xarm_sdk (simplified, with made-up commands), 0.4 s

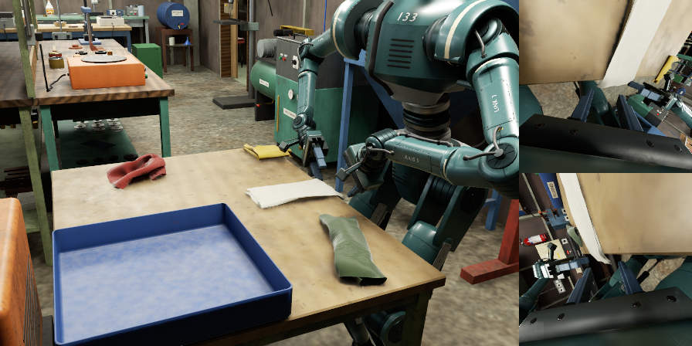R 195 -146 15, 20 89 -41, -10 -39 -91, 46. L 208 16 40, -7 -67 -74, 5 -74 67, 42. Base. Camera 873 958 518, -37 -85 -37, -92 40 2
right.set_servo_cartesian([194.9, -146.1, 15.2, -113.9, 0.8, -12.8])
right.set_gripper_position(352)
left.set_servo_cartesian([207.8, 15.6, 39.7, 137.9, 5.1, -0.5])
left.set_gripper_position(324)
base.move(0.0, 0.0, 0.0)

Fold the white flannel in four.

right.set_servo_cartesian([195.6, -144.8, 13.4, -113.9, 0.8, -12.8])
left.set_servo_cartesian([207.7, 13.3, 36.0, 137.9, 5.1, -0.5])
base.move(0.2, 0.0, 0.0)
